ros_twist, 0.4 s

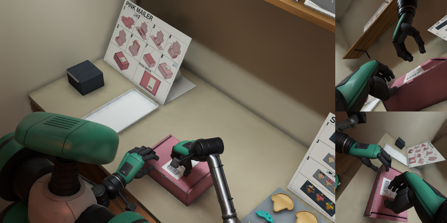R 481 -46 127, 0 3 -100, 29 96 3, 29, tips 15 25 124, 21 69 125, 4 69 126, -12 69 122, -28 72 110. L 456 61 94, 84 0 -55, -55 -2 -84, 22, tips 15 -28 124, 21 -65 126, 4 -65 125, -12 -66 122, -27 -68 109. Base. Camera -252 -645 1250, 55 49 -68, 67 -74 0

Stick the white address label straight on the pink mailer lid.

right_twist: {linear: {x: 0.015, y: -0.149, z: 0.057}, angular: {x: 0.00, y: 0.00, z: 0.00}}
right_gripper: {position: 0.037}
right_thumb: {thumb_x: 0.000, thumb_y: -0.008, thumb_z: 0.000}
right_index: {index_x: 0.000, index_y: 0.004, index_z: 0.000}
right_middle: {middle_x: 0.000, middle_y: 0.005, middle_z: 0.000}
right_ring: {ring_x: 0.000, ring_y: 0.005, ring_z: 0.000}
right_little: {little_x: 0.000, little_y: 0.007, little_z: 0.000}
left_twist: {linear: {x: 0.124, y: 0.172, z: 0.069}, angular: {x: 0.00, y: 0.00, z: 0.00}}
left_gripper: {position: 0.030}
left_thumb: {thumb_x: 0.000, thumb_y: 0.008, thumb_z: 0.000}
left_index: {index_x: 0.000, index_y: -0.010, index_z: 0.000}
left_middle: {middle_x: 0.000, middle_y: -0.010, middle_z: 0.000}
left_ring: {ring_x: 0.000, ring_y: -0.009, ring_z: 0.000}
left_little: {little_x: 0.000, little_y: -0.010, little_z: 0.000}
cmd_vel: {linear: {x: 0.000, y: 0.000}, angular: {z: 0.000}}
